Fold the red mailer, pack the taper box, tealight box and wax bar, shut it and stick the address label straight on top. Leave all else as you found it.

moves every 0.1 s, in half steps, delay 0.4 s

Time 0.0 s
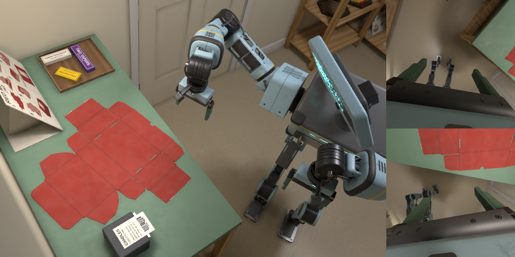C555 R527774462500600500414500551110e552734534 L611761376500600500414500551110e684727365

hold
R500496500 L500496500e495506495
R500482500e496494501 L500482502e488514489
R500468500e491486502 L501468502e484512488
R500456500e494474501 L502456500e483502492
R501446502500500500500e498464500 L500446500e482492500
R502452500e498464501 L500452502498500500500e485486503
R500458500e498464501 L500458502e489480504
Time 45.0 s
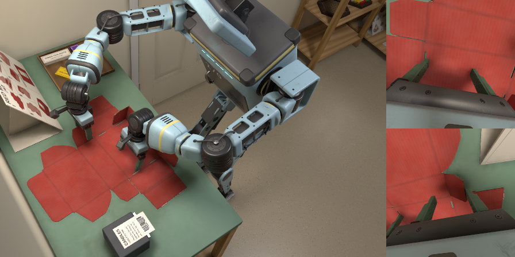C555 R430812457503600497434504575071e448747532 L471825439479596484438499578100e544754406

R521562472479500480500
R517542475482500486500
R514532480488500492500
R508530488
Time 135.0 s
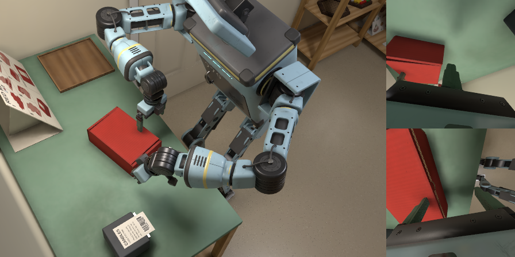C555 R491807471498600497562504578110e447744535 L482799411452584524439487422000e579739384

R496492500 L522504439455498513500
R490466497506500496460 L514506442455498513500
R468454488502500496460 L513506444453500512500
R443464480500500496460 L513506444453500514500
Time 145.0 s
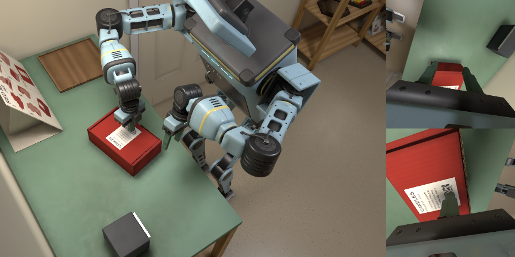C555 R473808461504600497564500577000e446747537 L509787435480595477439469427060e570726390

R437470549500500500540
R436474551500500500526
R434476554
R437478553
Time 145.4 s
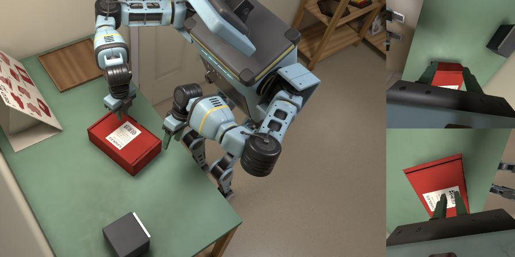C555 R462796468504600497564500577027e445741544 L509786435480595476439469427060e570725390

R437478553
R442478549e502486544
R464486531e503490530
R488496510
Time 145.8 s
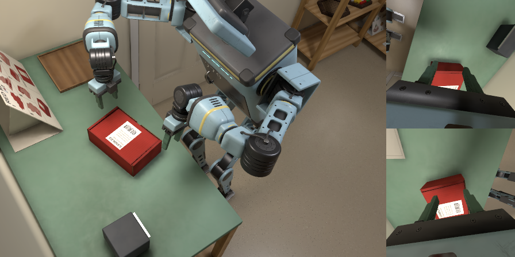C555 R446789481504600496564500577060e443739561 L509787435480595476439469427060e570725390

hold
hold
hold
hold
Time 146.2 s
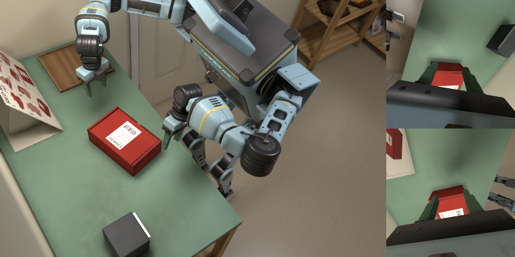C555 R438786488504600497564500577060e443737567 L509786435480595476439469427060e570726390

hold
hold
hold
hold
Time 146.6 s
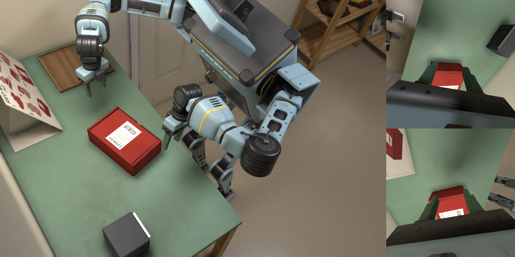C555 R438786488504600497564500577060e443737567 L509787435480595476439469427060e570726390

hold
hold
hold
hold
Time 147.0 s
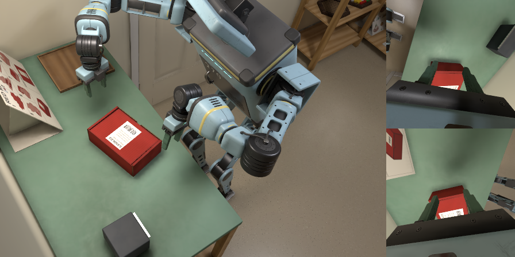C555 R438786488504600497564500577060e443737567 L509787435480595476439469427060e570726390

hold
hold
hold
hold
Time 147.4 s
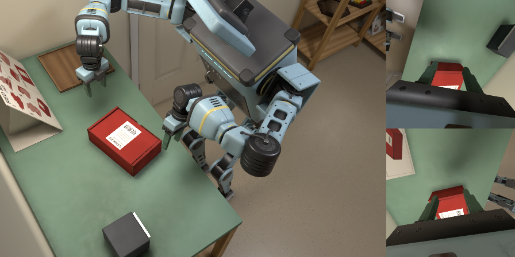C555 R438786488504600497564500577060e443737567 L509787435480595476439469427060e570726390

done
